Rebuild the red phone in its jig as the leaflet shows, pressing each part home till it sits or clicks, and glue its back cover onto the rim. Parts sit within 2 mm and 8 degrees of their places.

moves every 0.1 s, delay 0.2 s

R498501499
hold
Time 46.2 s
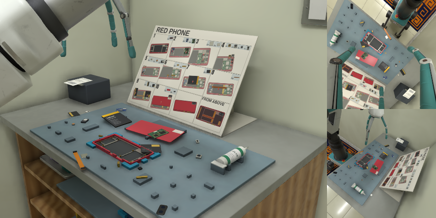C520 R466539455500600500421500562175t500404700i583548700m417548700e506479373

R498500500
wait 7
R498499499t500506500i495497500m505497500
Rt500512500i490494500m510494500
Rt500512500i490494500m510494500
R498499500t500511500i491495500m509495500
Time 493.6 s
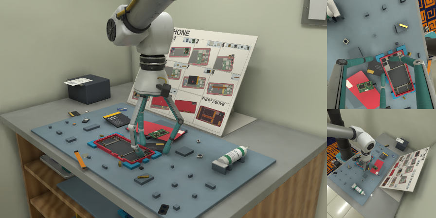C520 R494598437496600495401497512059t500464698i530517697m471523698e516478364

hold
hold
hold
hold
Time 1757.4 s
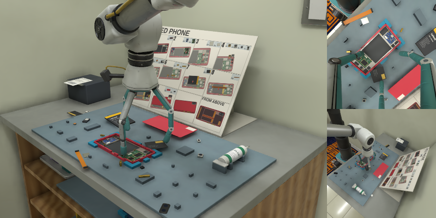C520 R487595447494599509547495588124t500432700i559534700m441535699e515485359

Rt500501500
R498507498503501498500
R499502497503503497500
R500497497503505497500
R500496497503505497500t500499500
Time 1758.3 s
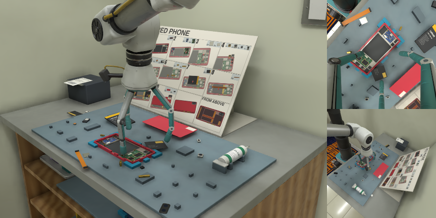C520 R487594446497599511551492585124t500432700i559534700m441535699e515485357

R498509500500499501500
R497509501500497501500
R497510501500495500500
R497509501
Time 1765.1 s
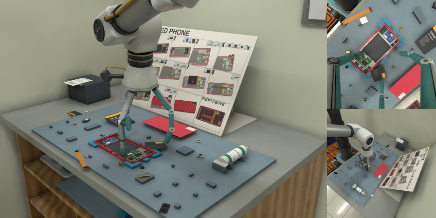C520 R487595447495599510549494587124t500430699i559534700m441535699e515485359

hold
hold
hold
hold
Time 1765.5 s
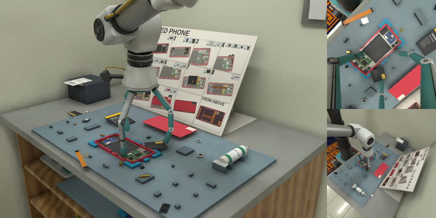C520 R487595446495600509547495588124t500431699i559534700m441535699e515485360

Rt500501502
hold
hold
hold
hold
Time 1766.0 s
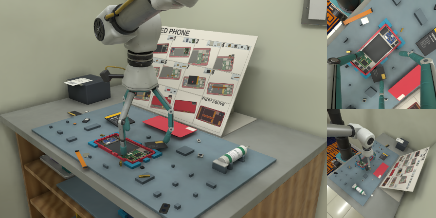C520 R487595446495600508547495588124t500431700i559534700m441535699e515485360

hold
hold
hold
hold
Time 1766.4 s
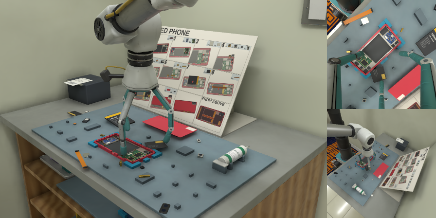C520 R487595447495600508547495588124t500431700i559534700m441535699e515485360

Rt500502500
R499507498
R500502498504503498500
R501497497504505497500
R501496497
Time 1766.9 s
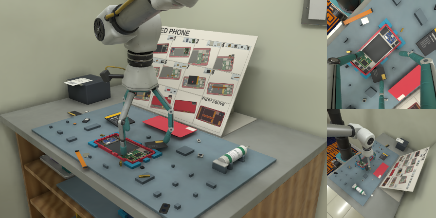C520 R487595446495600508547495588124t500432699i559534700m441535699e515485360

R499497498503503498500
Rt500499500
R498501500
R499505500500500500500
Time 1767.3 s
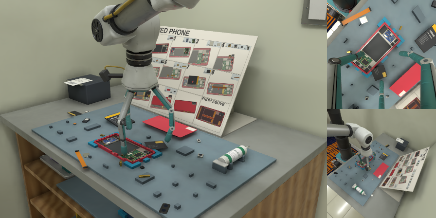C520 R488594446497599512551491585123t500433700i559534700m441535699e515485357

R499509500
R497509501499498501500
R496510501500496500500
hold
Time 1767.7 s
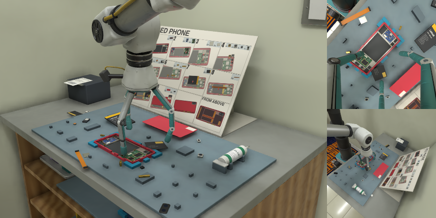C520 R488595446497599511551492585124t500432699i559534700m441535699e515485357

R497508500501497499500
hold
hold
hold
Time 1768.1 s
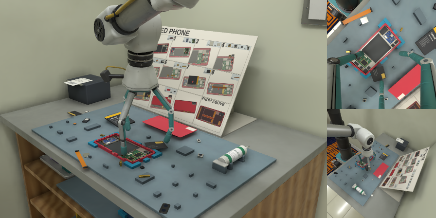C520 R487595447495599509548494588124t500432699i559534700m441535699e515485359

R498507498
Rt500499501
hold
hold
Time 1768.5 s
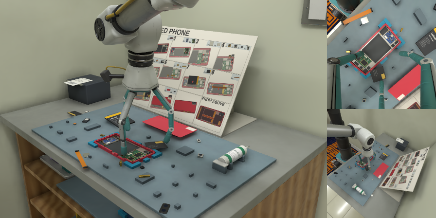C520 R487595447495599509547495588124t500432699i559534700m441535699e515485359

hold
hold
hold
hold
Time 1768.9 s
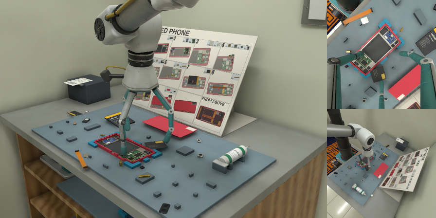C520 R487595447495599509547495588123t500432699i559534700m441535699e515485359

hold
hold
hold
hold
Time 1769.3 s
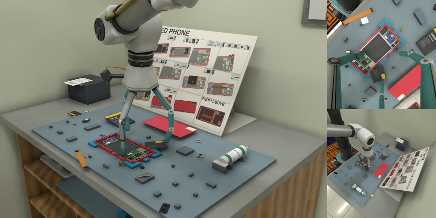C520 R487595447495599509547495588123t500432699i559534700m441535699e515485359

hold
Rt500498501
hold
R498507498503501498500
R499502497503503498500
R500498496503505497500
R500497497
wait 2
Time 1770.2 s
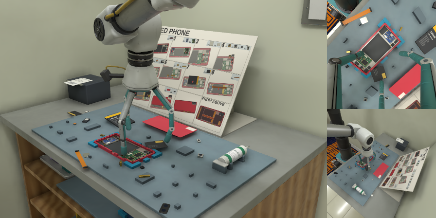C520 R487595446496599510550493586124t500431700i559534700m441535699e515485358

Rt500501499
R498505500
R498509500500500501500
R497510500500498501500
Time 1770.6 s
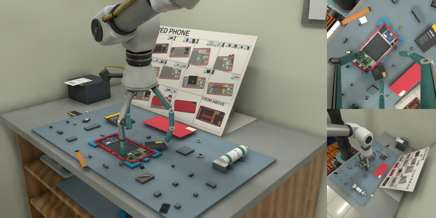C520 R488594446498599511551491585124t500431700i559534700m441535699e515485357

R496509501500496500500
R496509501501496499500
R497508500t500500501
hold
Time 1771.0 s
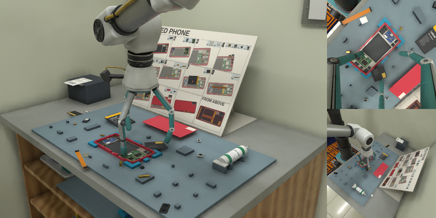C520 R487595446496599510549493587124t500431699i559534700m441535699e515486358

R498508498502500499500t500501501
hold
hold
R498507499
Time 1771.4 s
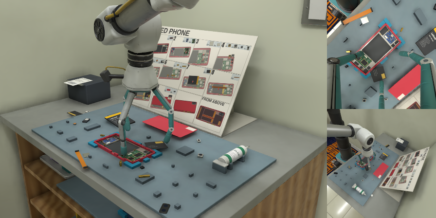C520 R487595447495599509548494588124t500432699i559534700m441535699e515485359

Rt500500502
hold
hold
hold
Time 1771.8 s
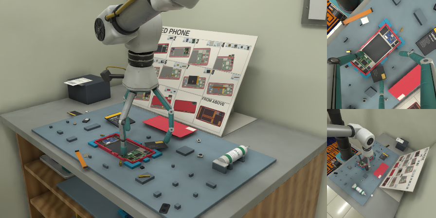C520 R487595447495599509547495588124t500432700i559534700m441535699e515485359

hold
hold
hold
Rt500501500
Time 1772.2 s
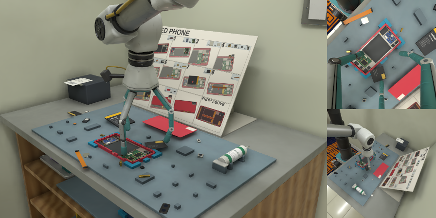C520 R487595447495599509547495588124t500432700i559534700m441535699e515485359

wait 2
R498507498503501498500
R499502498503503497500
R500497497503505497500t500500501
R500496498
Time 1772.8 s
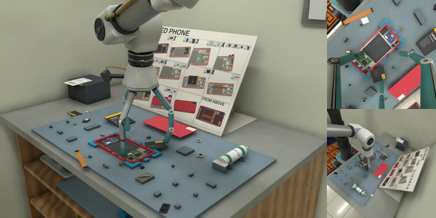C520 R487595446495599509547495588124t500432699i559534700m441535699e515485359

R499497498503503498500
Rt500500499
R498501499
R499505500500500500500
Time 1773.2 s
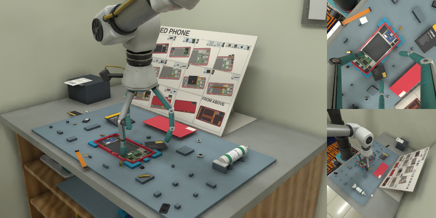C520 R487594446497599511551492586124t500432700i559534700m441535699e515486357

R499509500e500500507
R498509501499498501500
R496509501500495500500
R496509501
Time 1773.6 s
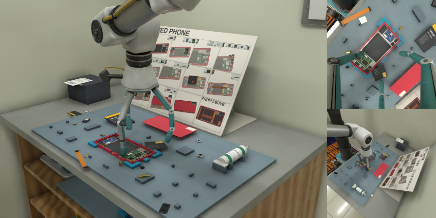C520 R488595446497599511551492585124t500432699i559534700m441535699e515486357

hold
Rt500500502
hold
hold
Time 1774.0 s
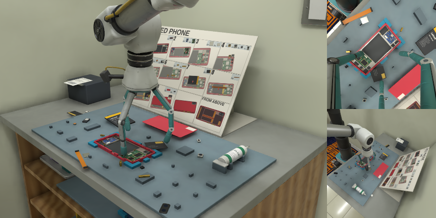C520 R487595447495599509548494588124t500431699i559534700m441535699e515485359

hold
hold
hold
hold
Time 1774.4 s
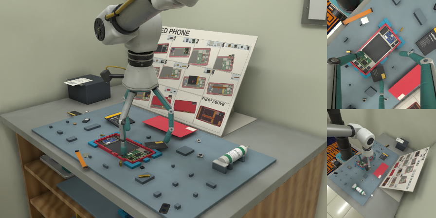C520 R487595447495599509548495588124t500431700i559534700m441535699e515485360

hold
hold
hold
hold
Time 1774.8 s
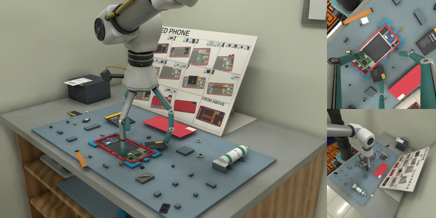C520 R487595447495599509548495588124t500431700i559534700m441535699e515485360

hold
hold
hold
Rt500501500
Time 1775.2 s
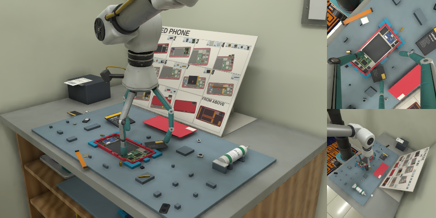C520 R487595447495599509548495588124t500431700i559534700m441535699e515485360

hold
R498507498
R499502498503503498500
R500497497503505497500
R500496497t500500501
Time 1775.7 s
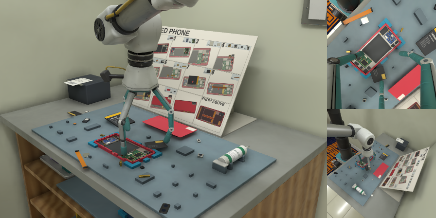C520 R487595446495599509548495588124t500432699i559534700m441535699e515485360

R499497498503503498500
hold
hold
R499505500500500500500
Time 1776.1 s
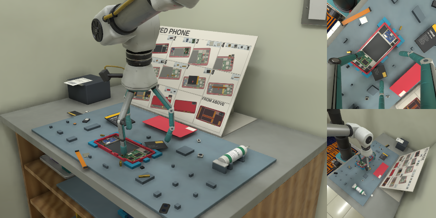C520 R488594446497599511551492585123t500432700i559534700m441535699e515485357

R498509500
R497510501500497501500
R496510501500495500500
Rt500499500
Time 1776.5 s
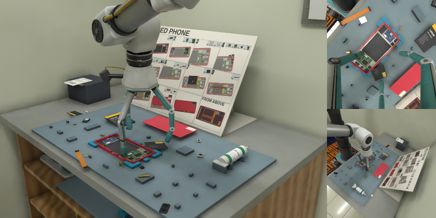C520 R488595446497599511551492585124t500432700i559534700m441535699e515485357

hold
hold
hold
hold
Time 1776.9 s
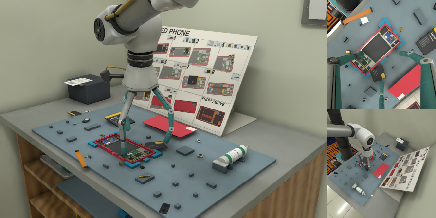C520 R487595447495599509548494588124t500432699i559534700m441535699e515485359

hold
hold
Rt500499501
hold
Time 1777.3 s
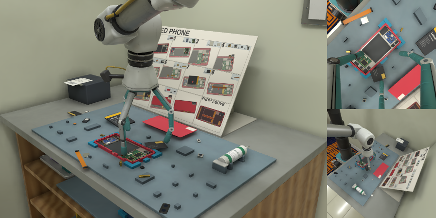C520 R487595447495599509548494588123t500432699i559534700m441535699e515485359

hold
hold
hold
hold
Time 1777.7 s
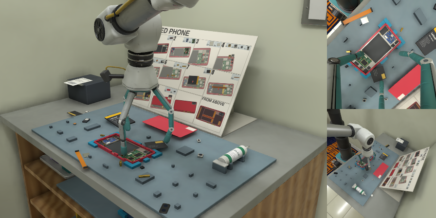C520 R487595447495599509548494588123t500432699i559534700m441535699e515485359

Rt500498501
hold
hold
hold
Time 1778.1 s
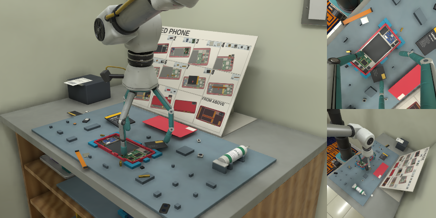C520 R487595447495599509548494588123t500432699i559534700m441535699e515485359

R498507498
R499502497503503498500
R500498497503505497500
R500497497
hold
R498499499502501499500
Rt500501500
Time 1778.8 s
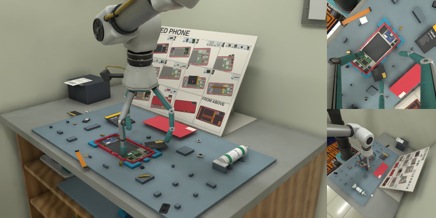C520 R487595446497599510551493586124t500431700i559534700m441535699e515485358

R498505500t500501499
R499509500500500500500
R498510500499498501500
R497510501500495500500
